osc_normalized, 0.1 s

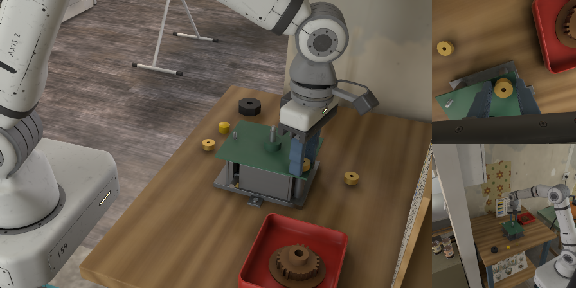R 572 114 944, 0 0 -100, -31 -95 0, 34. Base. Camera 641 -534 1412, -27 78 -56, 95 33 0

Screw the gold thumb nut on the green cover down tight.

[0.000, 0.000, 0.000, 0.000, 0.000, 0.000, 1.00, 0.000, 0.000, 0.000]
